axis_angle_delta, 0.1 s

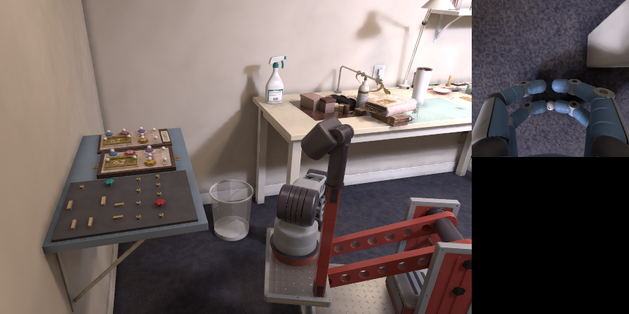R 173 -536 4, 24 9 -97, 36 -93 0, 7, tips 18 -13 130, 18 10 129, -18 13 130, -18 -13 130. Base. Camera 387 1019 1382, 9 -89 -44, -99 -11 0

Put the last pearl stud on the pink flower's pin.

position: 0.0 0.0 0.4; gripper: 0.7; thumb: 0.0 0.0 0.0; index: 0.0 0.0 0.0; middle: 0.0 -0.3 -0.1; ring: 0.0 0.3 -0.1
base: 0.0 0.0 0.0
